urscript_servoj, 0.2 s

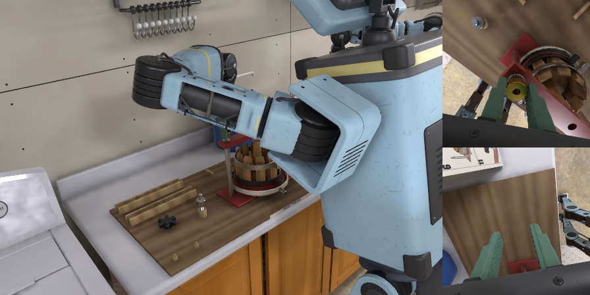R joints 134 70 -115 112 -78 90 -51, 401 -378 265, -1 1 -100, -100 -2 1, 38. L joints 123 37 -105 110 -75 82 99, 425 150 257, 0 0 -100, 49 -87 0, 26. Torso joints 497. Base. Camera -395 777 679, 73 -54 -42, -62 -78 -8
servoj([2.3418, 1.2176, -2.0150, 1.9577, -1.3624, 1.5746, -0.8945]) # right
rq_move(168) # right
servoj([2.1516, 0.6390, -1.8304, 1.9118, -1.3153, 1.4387, 1.7264]) # left
rq_move(195) # left
set_torso([0.497])
set_base([0.000, 0.000, 0.0000])

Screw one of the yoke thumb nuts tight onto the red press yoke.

servoj([2.1449, 0.6397, -1.8339, 1.9149, -1.3228, 1.4325, 1.7288]) # left
rq_move(255) # left
set_base([0.000, 0.000, -0.0001])
